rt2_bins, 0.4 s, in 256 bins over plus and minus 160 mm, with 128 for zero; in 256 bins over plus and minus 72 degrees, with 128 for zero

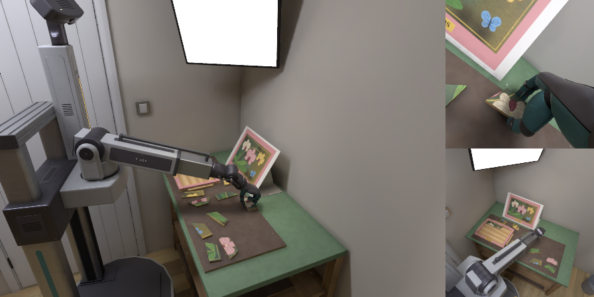R 737 -38 38, 0 0 -100, 99 16 0, 45, tips 15 15 122, 23 75 123, 6 75 123, -8 30 73, -16 30 64. Base. Camera 377 -1110 868, 18 89 -42, 98 -20 0

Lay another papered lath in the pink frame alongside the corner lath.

0 112 157 153 128 128 152 173 128 128 128 128 128 128 128 128 128 128 127 125 128 128 126 128 128 128
